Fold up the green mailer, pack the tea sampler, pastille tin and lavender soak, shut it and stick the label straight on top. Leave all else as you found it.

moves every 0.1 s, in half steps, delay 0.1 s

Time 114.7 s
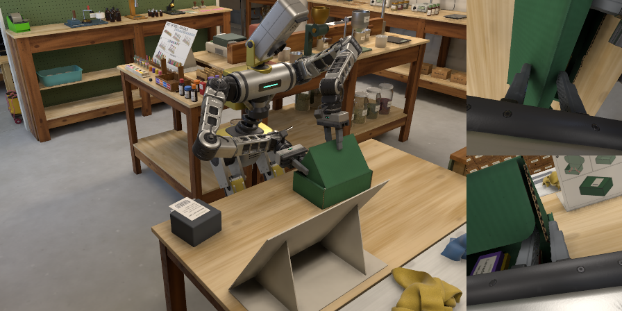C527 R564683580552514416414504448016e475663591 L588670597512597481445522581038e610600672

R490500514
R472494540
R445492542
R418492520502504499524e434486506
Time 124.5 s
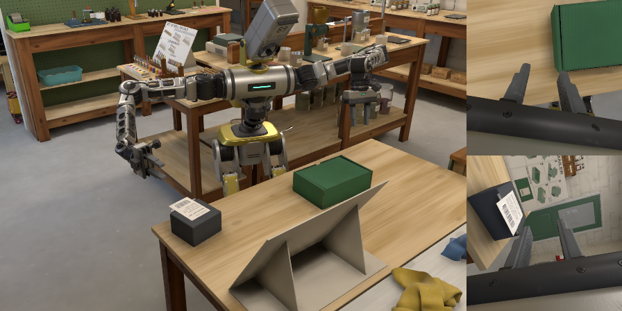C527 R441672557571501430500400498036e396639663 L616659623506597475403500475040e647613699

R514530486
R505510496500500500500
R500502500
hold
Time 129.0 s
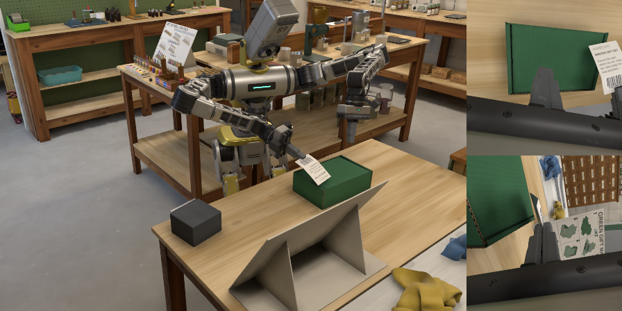C527 R561673585568528432518404477000e461626604 L600666596491595469412478458000e639608676

R569506558487524494500 L451518420491482521500
R548504542490518495500 L466514442495488515500
R525500521 L480506469496494508500
R509500507
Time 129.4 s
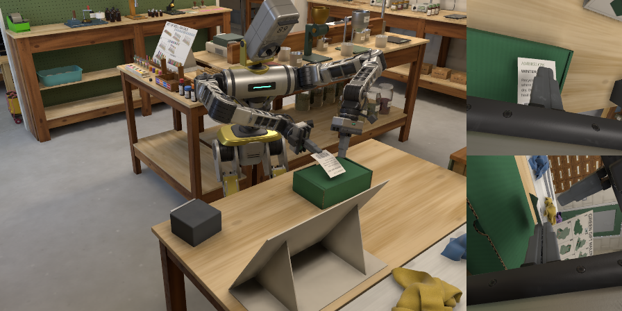C527 R576674598555518419510402485000e490636606 L589670579482591464422464449000e632611663

hold
hold
hold
hold
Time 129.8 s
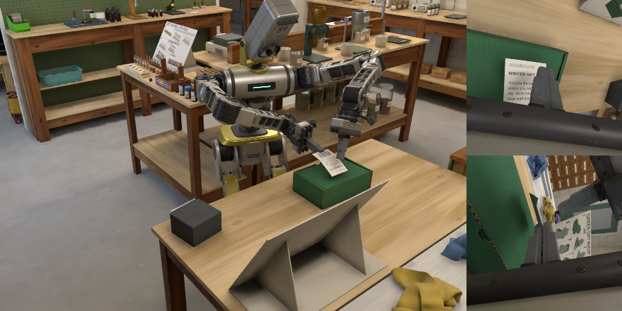C527 R577674599555518418510402485000e492636606 L588670578481591463423463449000e632611662

R500524500 L500526500
R501548502 L503552501e502514493
R503558501 L503564501e502516493
R503550501 L501558502
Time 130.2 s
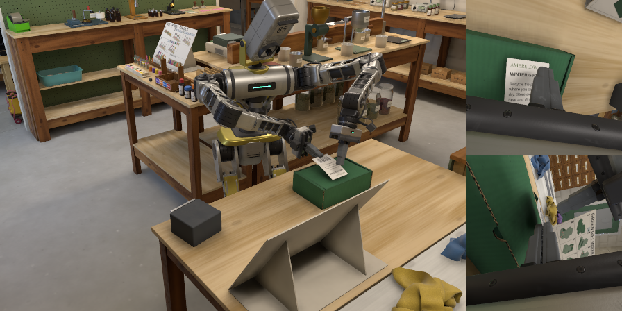C527 R577681599555518418510402485000e493640607 L589678578481591463423463449000e632613661

R501530502 L499550503
L500540500
L500530500
L500522500
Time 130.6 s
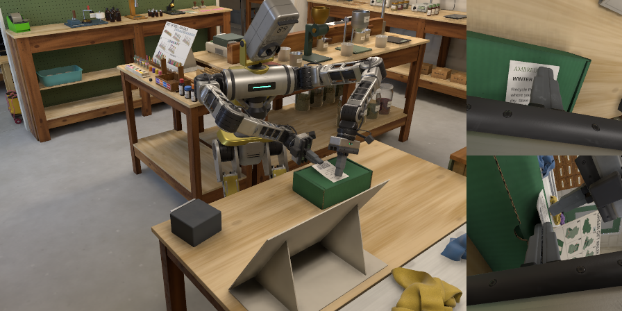C527 R578686599555517418510402485000e495644607 L588688578481591463423463449000e633617660

R500500500 L500518500
L500520500
hold
R500500500500500500514
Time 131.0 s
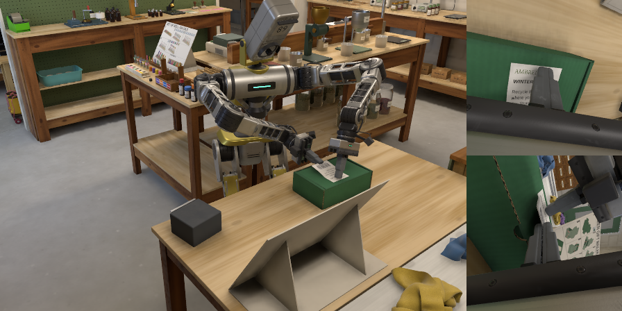C527 R578686599555517418510402485000e495644607 L588689578481590462423462449000e633618659

R500496500
R500490500
hold
R499496503
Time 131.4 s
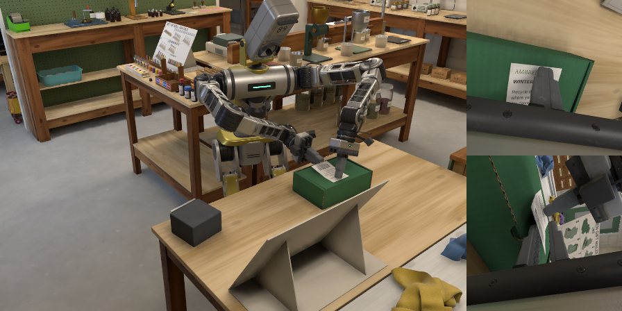C527 R578685599555517418510402486014e494644607 L588689578481590462423462449000e633618659

R494498507
R483494513e497492499 L500516500
R450486508e473480491 L500504500
R419476494e435470480 L499490503
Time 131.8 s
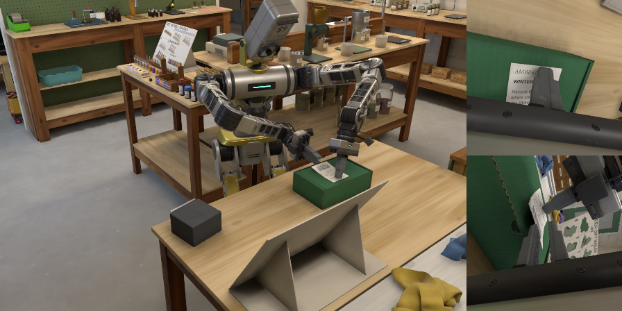C527 R575684602555517418510402486014e494643607 L588689578481590462423462449000e633618659

R401472469e404460478 L489482515e501496504
R398470444e383452484 L479478529e503478514
R398470434e370450495 L477494536e500476513
R401472435e371452510 L478510534e502486510
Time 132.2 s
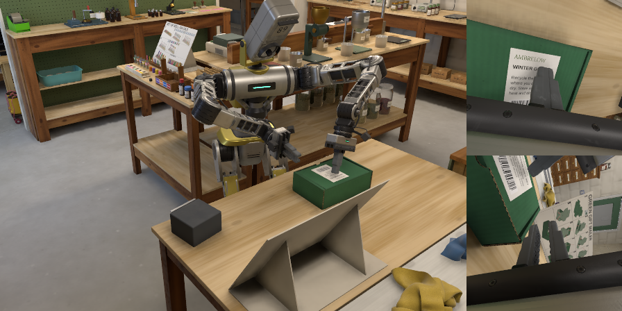C527 R553678593555517418510402486014e475634603 L586686583481591462423463449000e633616661

R418478447e389470518 L487522522
R443484462500500500536e409498519 L496524508
R471492479e447514513 L500522500
Re482508504 L500520500
